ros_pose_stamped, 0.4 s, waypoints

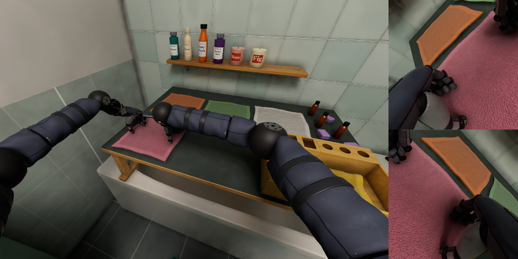R 649 69 17, 2 0 -100, 98 -18 2, 52, tips 15 14 124, 21 80 125, 4 80 125, -13 80 121, -28 82 109. L 720 244 17, 2 0 -100, -83 56 -2, 51, tips 15 -14 125, 21 -80 125, 4 -80 125, -13 -81 121, -28 -83 109. Base. Head -3 39. Camera 134 -5 465, 78 -4 -63, -5 -100 0
right_pose: {position: {x: 0.6492, y: 0.0690, z: 0.0169}, orientation: {x: 0.767, y: 0.642, z: 0.008, w: 0.009}}
right_gripper: {position: 0.0517}
right_thumb: {thumb_x: 0.0149, thumb_y: 0.0137, thumb_z: 0.1242}
right_index: {index_x: 0.0211, index_y: 0.0803, index_z: 0.1253}
right_middle: {middle_x: 0.0043, middle_y: 0.0805, middle_z: 0.1253}
right_ring: {ring_x: -0.0126, ring_y: 0.0802, ring_z: 0.1214}
right_little: {little_x: -0.0277, little_y: 0.0824, little_z: 0.1094}
left_pose: {position: {x: 0.7200, y: 0.2444, z: 0.0171}, orientation: {x: -0.469, y: 0.883, z: -0.007, w: 0.009}}
left_gripper: {position: 0.0514}
left_thumb: {thumb_x: 0.0147, thumb_y: -0.0138, thumb_z: 0.1247}
left_index: {index_x: 0.0210, index_y: -0.0800, index_z: 0.1255}
left_middle: {middle_x: 0.0038, middle_y: -0.0804, middle_z: 0.1253}
left_ring: {ring_x: -0.0126, ring_y: -0.0806, ring_z: 0.1214}
left_little: {little_x: -0.0279, little_y: -0.0828, little_z: 0.1094}
base: {forward: 0.0000, left: 0.0000, turn_left: 0.000}
head: {pan: -0.051, tilt: 0.679}

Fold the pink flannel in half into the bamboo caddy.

right_pose: {position: {x: 0.6504, y: 0.0690, z: 0.0128}, orientation: {x: 0.767, y: 0.642, z: 0.008, w: 0.009}}
right_gripper: {position: 0.0370}
right_thumb: {thumb_x: 0.0158, thumb_y: 0.0256, thumb_z: 0.1231}
right_index: {index_x: 0.0211, index_y: 0.0741, index_z: 0.1253}
right_middle: {middle_x: 0.0044, middle_y: 0.0773, middle_z: 0.1253}
right_ring: {ring_x: -0.0126, ring_y: 0.0752, ring_z: 0.1214}
right_little: {little_x: -0.0277, little_y: 0.0774, little_z: 0.1094}
left_pose: {position: {x: 0.7201, y: 0.2448, z: 0.0127}, orientation: {x: -0.468, y: 0.884, z: -0.007, w: 0.008}}
left_gripper: {position: 0.0370}
left_thumb: {thumb_x: 0.0155, thumb_y: -0.0259, thumb_z: 0.1226}
left_index: {index_x: 0.0204, index_y: -0.0742, index_z: 0.1244}
left_middle: {middle_x: 0.0038, middle_y: -0.0774, middle_z: 0.1243}
left_ring: {ring_x: -0.0126, ring_y: -0.0746, ring_z: 0.1214}
left_little: {little_x: -0.0279, little_y: -0.0768, little_z: 0.1094}
base: {forward: -0.0001, left: 0.0000, turn_left: 0.000}
head: {pan: -0.049, tilt: 0.679}
